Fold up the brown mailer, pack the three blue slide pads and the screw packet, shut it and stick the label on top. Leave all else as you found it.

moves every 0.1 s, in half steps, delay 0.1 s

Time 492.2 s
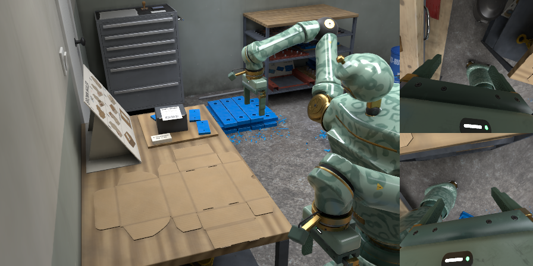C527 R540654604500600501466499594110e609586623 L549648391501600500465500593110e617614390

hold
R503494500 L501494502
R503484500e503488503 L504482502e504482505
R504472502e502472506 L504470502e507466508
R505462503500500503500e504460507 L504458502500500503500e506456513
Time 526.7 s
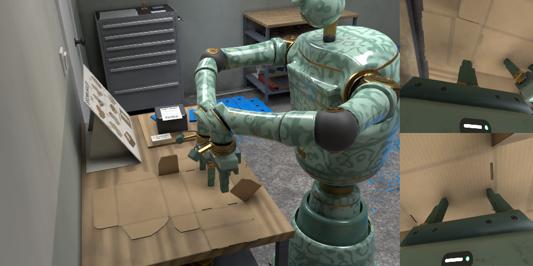C527 R491678526493600499475499597090e502601594 L503660476501600500474500597000e560593435

L433544431
L437544436
L445538442
L463526460
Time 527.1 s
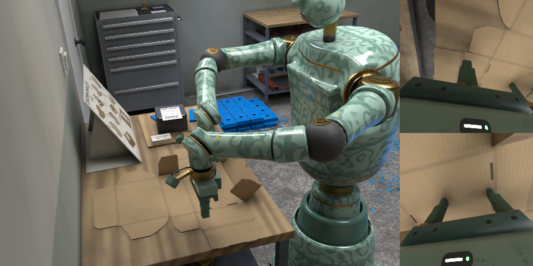C527 R491678526493600499475499597090e502601594 L489669461501600500474500597000e555600438

L482514482
hold
hold
hold
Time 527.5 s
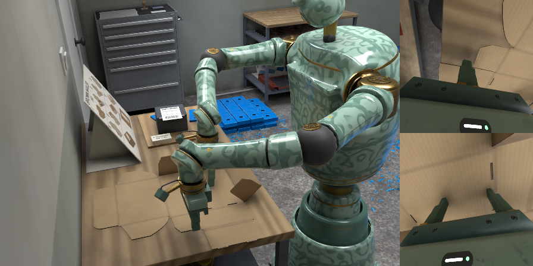C527 R491678526493600499475499597090e502601594 L484673456500600500474500597000e553604441

hold
L490502503500502500500
L482506507500504500500
L485524507
L494538505
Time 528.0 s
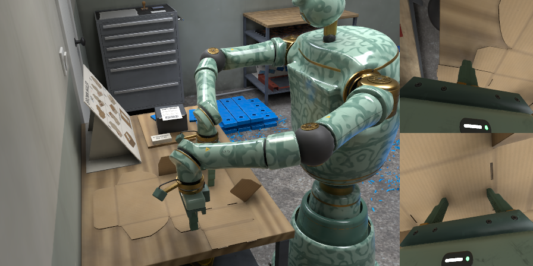C527 R491678526493600499475499597090e502601594 L482673457500600500476500597000e551604442

L497532503
L497516503
L497506508
L495504515
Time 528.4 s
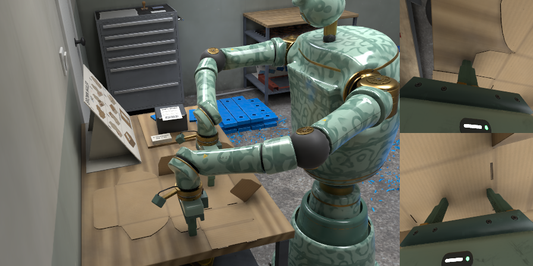C527 R491678526493600499475499597090e502601594 L482678457500600500476500597000e550607444

L495496515
L497486508
L496476511
L496472514
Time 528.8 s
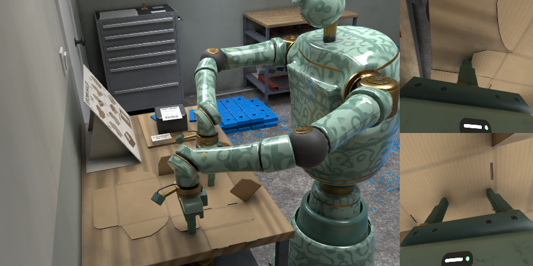C527 R491678526493600499475499597090e502601594 L481677459500600499476501597000e550606444

L496472517
L495480515
L499516498
L503552482e506522495
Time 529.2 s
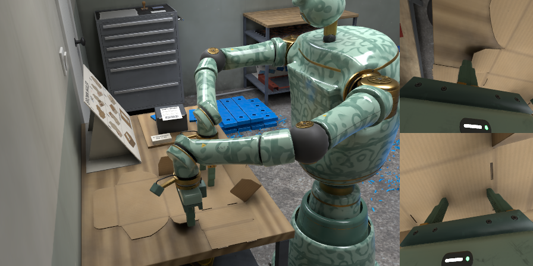C527 R491678526493600499475499597090e502601594 L481672460500600499476501597000e549604444

L502544490
L498514507503500500500
L496494514515500503500
L495482512531500508500
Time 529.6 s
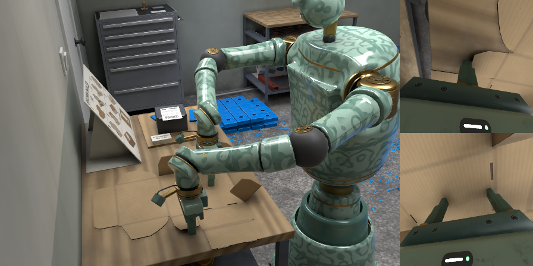C527 R491678526493600499475499597090e502601594 L481678459500600500476500597000e549607444

L495474515536500511500
L494472518536500508500
L492476525535500507500
L490478532531500508500
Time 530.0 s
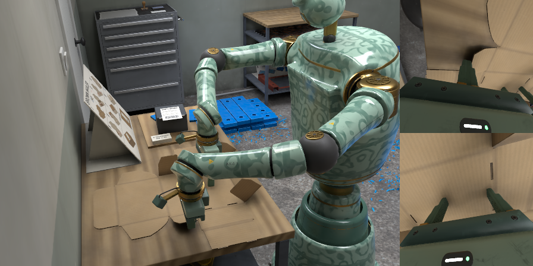C527 R491678526493600499475499597090e502601594 L481673461494596527476473593000e555609439

L486476554521500506500
L480478572
L477490578494500500500
L480510572483500496500
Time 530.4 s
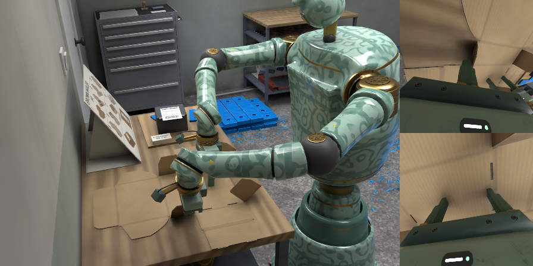C527 R491678526493600499475499597090e502601594 L478668472491592538478461589000e554609440

L484532561474500494500
L486544549469500492500e454492557
L492540531479500494500e467496544
L496528514490500498500e484504521
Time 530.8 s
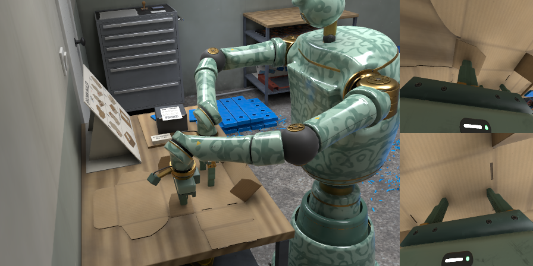C527 R491678526493600499475499597090e502601594 L475674485495598521476478595000e544607451

L498516501
hold
hold
L499504496503500500500
L503478479515500503500
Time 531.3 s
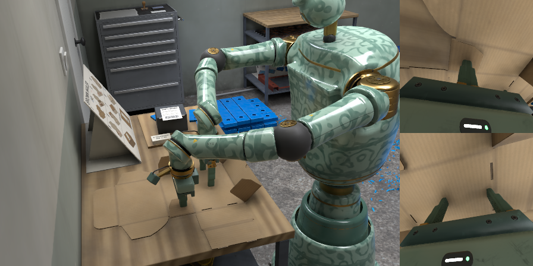C527 R491678526493600499475499597090e502601594 L474676487495599516476483596000e542607453

L509452458529500506500
L516454433531500508500
L515472419525500508500
L495492436505500506500
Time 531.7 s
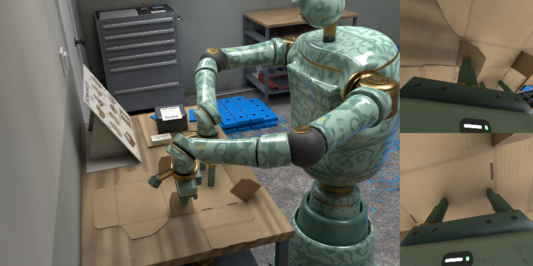C527 R491678526493600499475499597090e502601594 L476669479492594532477467591000e550607444

L472506461483498504500
L456510477469498503500
L452510481463498503500
L450508482461496504500
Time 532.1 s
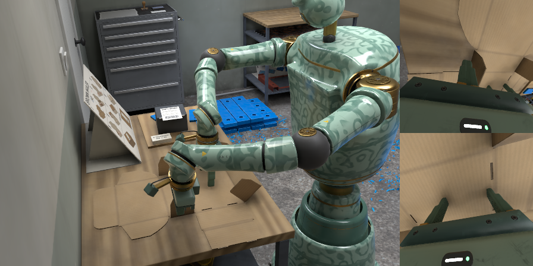C527 R491678526493600499475499597090e502601594 L471669468487597522478476594000e547607447

L451510489463496503500
L462516514473498497500
L476522536485498495500
L488518532492498497500
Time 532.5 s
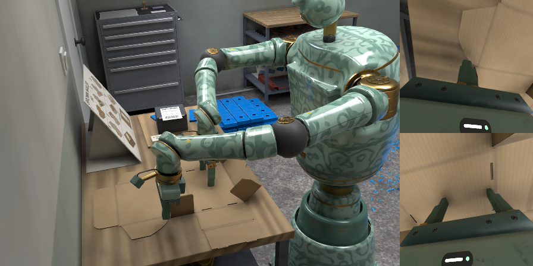C527 R491678526493600499475499597090e502601594 L463671467488599501476496597000e540606457

L495510515496500498500
L497504503499500498500
hold
L498502501
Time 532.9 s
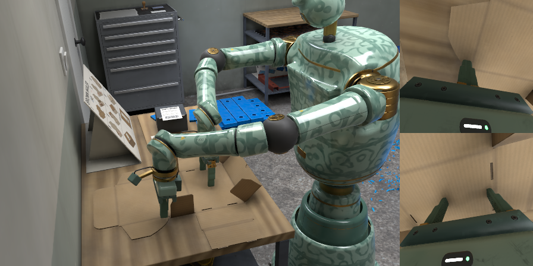C527 R491678526493600499475499597090e502601594 L461674472490599497476500597000e537608464

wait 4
L499502498
hold
hold
hold
L513500502
